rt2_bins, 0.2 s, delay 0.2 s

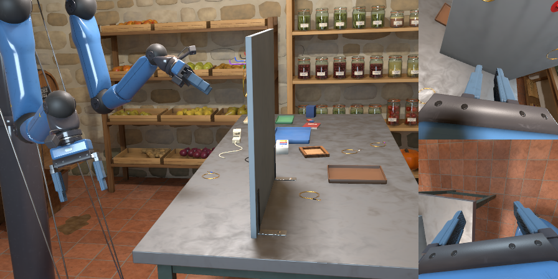R 403 -491 982, 29 -20 -94, -93 -28 -23, 94. L 584 67 1157, 83 -23 -50, 2 -90 45, 26. Base. Camera 1017 -1584 1394, -24 94 -24, 97 24 -5

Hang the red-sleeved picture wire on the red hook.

0 128 128 128 128 128 128 0 145 140 151 122 111 145 186 128 128 128
